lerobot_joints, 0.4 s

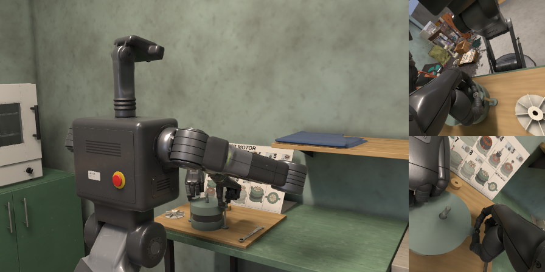R joints 67 37 -85 125 31 -92 88, 412 -91 104, 1 1 -100, 100 -6 1, 2, tips 17 34 107, 21 57 109, 7 45 63, -10 42 56, -22 42 51. L joints 68 23 -72 80 105 -98 -95, 404 68 104, 0 0 -100, 87 49 0, 3, tips 18 -34 106, 18 -57 108, 6 -45 63, -10 -42 56, -22 -41 51. Torso joints 322. Base. Camera -832 -853 595, 81 56 -15, 56 -83 -2
{"right_j1.pos": 66.7, "right_j2.pos": 36.6, "right_j3.pos": -84.8, "right_j4.pos": 124.8, "right_j5.pos": 30.7, "right_j6.pos": -92.0, "right_j7.pos": 88.4, "right_grip.pos": 2, "right_thumb_x.pos": 17.4, "right_thumb_y.pos": 33.6, "right_thumb_z.pos": 106.6, "right_index_x.pos": 21.2, "right_index_y.pos": 57.2, "right_index_z.pos": 108.7, "right_middle_x.pos": 6.7, "right_middle_y.pos": 44.6, "right_middle_z.pos": 62.7, "right_ring_x.pos": -10.0, "right_ring_y.pos": 42.1, "right_ring_z.pos": 56.2, "right_little_x.pos": -21.9, "right_little_y.pos": 41.8, "right_little_z.pos": 51.1, "left_j1.pos": 68.1, "left_j2.pos": 23.2, "left_j3.pos": -72.1, "left_j4.pos": 79.7, "left_j5.pos": 104.8, "left_j6.pos": -98.1, "left_j7.pos": -94.6, "left_grip.pos": 3, "left_thumb_x.pos": 18.1, "left_thumb_y.pos": -33.6, "left_thumb_z.pos": 106.5, "left_index_x.pos": 18.3, "left_index_y.pos": -57.2, "left_index_z.pos": 108.4, "left_middle_x.pos": 6.4, "left_middle_y.pos": -45.4, "left_middle_z.pos": 63.0, "left_ring_x.pos": -10.3, "left_ring_y.pos": -42.0, "left_ring_z.pos": 56.3, "left_little_x.pos": -21.5, "left_little_y.pos": -41.4, "left_little_z.pos": 50.9, "t1.pos": 321.5, "forward.pos": 0.0, "left.pos": 0.0, "turn_left.pos": 0.0}

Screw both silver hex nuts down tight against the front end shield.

{"right_j1.pos": 66.0, "right_j2.pos": 33.3, "right_j3.pos": -83.7, "right_j4.pos": 123.3, "right_j5.pos": 30.9, "right_j6.pos": -99.2, "right_j7.pos": 94.5, "right_grip.pos": 0, "right_thumb_x.pos": 20.4, "right_thumb_y.pos": 44.6, "right_thumb_z.pos": 100.6, "right_index_x.pos": 20.9, "right_index_y.pos": 46.3, "right_index_z.pos": 101.9, "right_middle_x.pos": 6.7, "right_middle_y.pos": 44.6, "right_middle_z.pos": 62.7, "right_ring_x.pos": -10.1, "right_ring_y.pos": 42.7, "right_ring_z.pos": 55.5, "right_little_x.pos": -21.4, "right_little_y.pos": 41.4, "right_little_z.pos": 51.1, "left_j1.pos": 69.1, "left_j2.pos": 20.7, "left_j3.pos": -73.2, "left_j4.pos": 77.5, "left_j5.pos": 104.4, "left_j6.pos": -102.4, "left_j7.pos": -100.9, "left_grip.pos": 0, "left_thumb_x.pos": 18.5, "left_thumb_y.pos": -44.6, "left_thumb_z.pos": 100.3, "left_index_x.pos": 20.6, "left_index_y.pos": -46.6, "left_index_z.pos": 102.3, "left_middle_x.pos": 6.4, "left_middle_y.pos": -45.0, "left_middle_z.pos": 63.3, "left_ring_x.pos": -10.5, "left_ring_y.pos": -42.2, "left_ring_z.pos": 56.0, "left_little_x.pos": -21.1, "left_little_y.pos": -41.4, "left_little_z.pos": 50.8, "t1.pos": 321.6, "forward.pos": 0.0, "left.pos": -0.1, "turn_left.pos": 0.0}
